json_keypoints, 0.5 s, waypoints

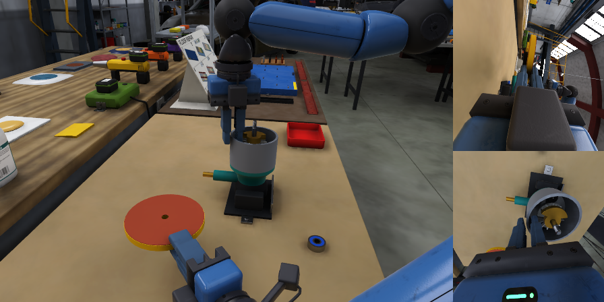R 550 -30 156, 0 0 -100, -84 -55 0, 15. L 523 230 95, 80 -59 0, 0 0 100, 10. Base. Camera 336 523 416, 34 -83 -44, -92 -39 1
{"right": {"points": [550.1, -30.8, 275.7, 564.3, -20.6, 155.7, 535.1, -39.9, 155.7]}, "left": {"points": [426.7, 301.0, 94.9, 523.3, 229.8, 110.4, 523.3, 229.7, 80.0]}, "base": [0.0, 0.0, 0.000]}

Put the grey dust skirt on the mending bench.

{"right": {"points": [550.0, -30.4, 277.2, 558.2, -24.4, 157.2, 541.5, -35.4, 157.2]}, "left": {"points": [426.7, 301.1, 95.0, 523.2, 230.0, 105.6, 523.3, 229.9, 85.6]}, "base": [-0.1, 0.1, 0.000]}
